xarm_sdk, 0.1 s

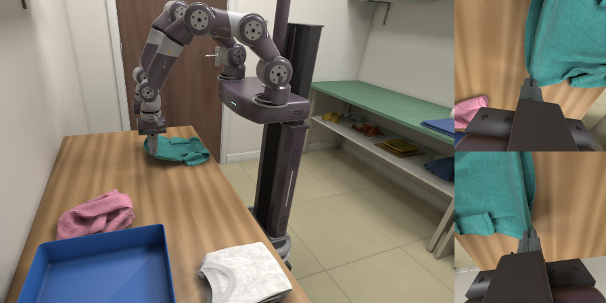R 470 -120 861, 0 0 -100, 100 -2 0, 4. L 473 94 860, 1 0 -100, -100 1 -1, 4. Base. Camera 567 1019 1326, -35 -82 -45, -93 36 5
right.set_servo_cartesian([469.7, -119.8, 861.2, -179.9, -0.1, 89.1])
right.set_gripper_position(36)
left.set_servo_cartesian([473.0, 93.7, 859.8, -179.5, 0.0, -90.3])
left.set_gripper_position(33)
base.move(0.0, 0.0, 0.0)

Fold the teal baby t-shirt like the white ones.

right.set_servo_cartesian([468.7, -122.8, 882.3, -180.4, 0.4, 90.1])
right.set_gripper_position(53)
left.set_servo_cartesian([467.8, 97.5, 880.9, -179.1, 0.0, -90.3])
left.set_gripper_position(47)
base.move(-0.1, 0.0, 0.0)
